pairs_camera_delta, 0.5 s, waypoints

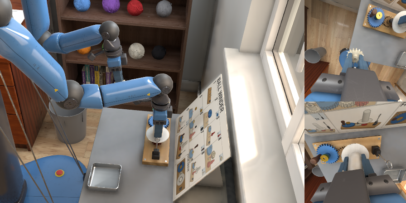R 22 109 1461, -6 76 65, 1 65 -76, 39. L -135 -87 1547, 11 78 61, 1 62 -79, 21. Base. Camera 1124, 6 -76 -65

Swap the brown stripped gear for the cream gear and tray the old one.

R: position x=+2 y=-18 z=-15 grip=-10 | L: position x=+0 y=+0 z=+0 grip=-20 | base forward=+0 left=+0 turn_left=+0.0
